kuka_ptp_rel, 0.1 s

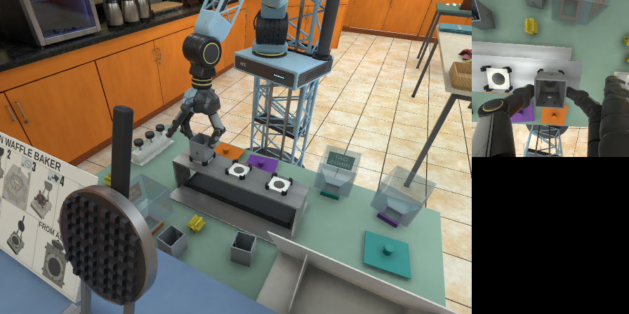R joints -39 32 -25 115 25 31 70, 647 197 220, 11 3 -99, 28 -96 0, 52, tips 0 -39 176, 30 108 171, 0 36 178, -30 95 176. Torso joints 516. Camera 1123 800 732, -58 -54 -61, -69 72 2

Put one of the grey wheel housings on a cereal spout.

PTP_REL {A1 0.10, A2 0.16, A3 0.15, A4 0.06, A5 0.14, A6 -0.24, A7 -0.11}
GRIP(37.2)
